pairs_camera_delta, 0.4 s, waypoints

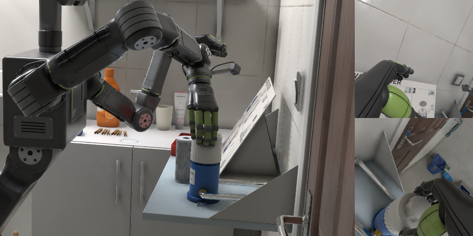R 76 50 1426, -4 98 20, 15 21 -97, 70, tips 15 6 125, 21 91 125, 4 91 125, -13 85 122, -27 86 109. L 92 -212 1793, 15 55 -82, -95 32 4, 96, tips 15 12 123, 21 -106 124, 4 -106 125, -13 -107 122, -28 -104 102. Base. Camera 498, 5 -98 -20

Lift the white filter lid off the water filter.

R: position x=+1 y=-2 z=-3 rotation rx=+1.8 ry=-50.7 rz=-10.3 grip=-15 thumb thumb_x=+4 thumb_y=+49 thumb_z=-12 index index_x=-1 index_y=-31 index_z=-3 middle middle_x=+1 middle_y=-17 middle_z=-2 ring ring_x=+0 ring_y=+0 ring_z=+0 little little_x=+0 little_y=+0 little_z=+0 | L: position x=+0 y=+0 z=+0 rotation rx=+0.1 ry=+0.0 rz=+0.1 | base forward=+0 left=+0 turn_left=+0.0
